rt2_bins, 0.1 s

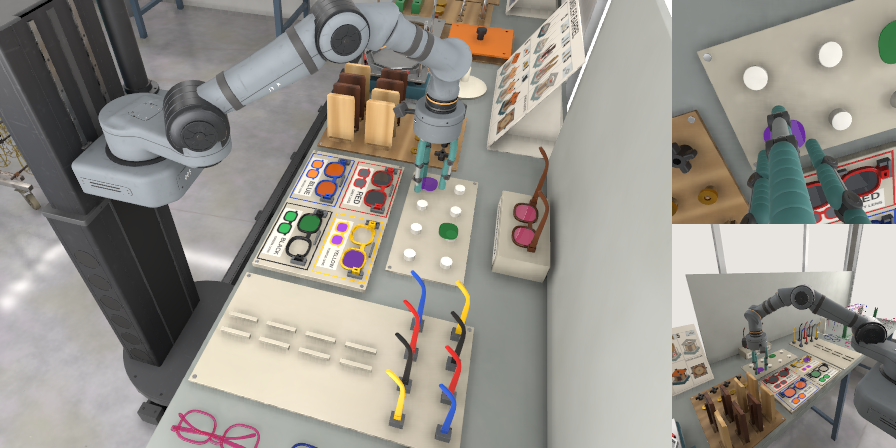R 616 228 23, 1 0 -100, 43 -90 1, 51. Camera 657 -666 768, -20 67 -72, 96 28 0

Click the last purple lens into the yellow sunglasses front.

0 128 128 128 128 128 128 169
